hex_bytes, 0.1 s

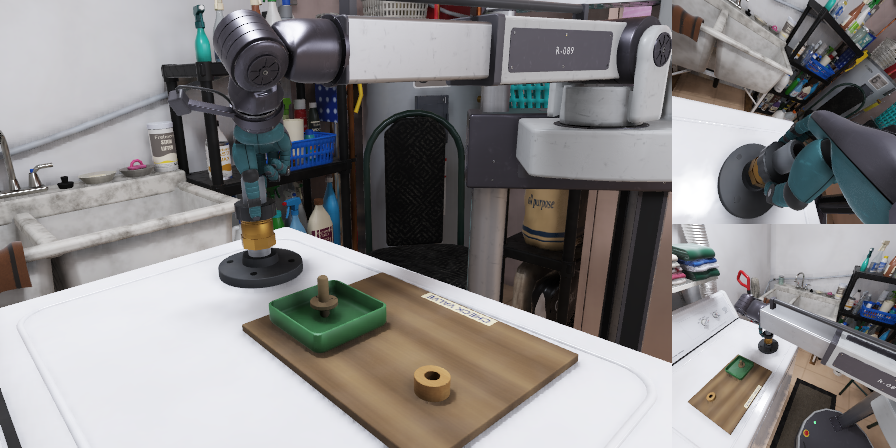R -124 182 687, -1 100 -1, -12 1 99, 52, tips 14 13 122, 24 80 123, 6 80 122, -8 28 65, -17 31 57. Camera 287, -1 30 95, 100 4 0

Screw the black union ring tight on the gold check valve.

800800800800800800991800800800800800800800800800800800800800800800
